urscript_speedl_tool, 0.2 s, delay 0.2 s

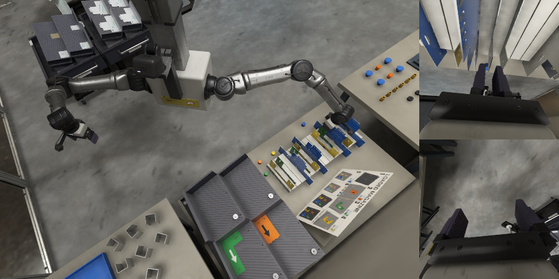R -664 934 497, 0 100 0, -98 0 20, 94. L 581 1236 670, -12 98 13, -83 -3 -55, 17. Base. Camera 1385, -7 89 44, 100 8 0

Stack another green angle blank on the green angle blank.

speedl(in_tool([0.000, 0.000, 0.000, 0.00, 0.00, 0.00]), a=5) # right
rq_move(0) # right
speedl(in_tool([0.010, 0.002, 0.080, -0.01, 0.00, -0.04]), a=5) # left
rq_move(209) # left
set_base([0.000, 0.000, 0.00])
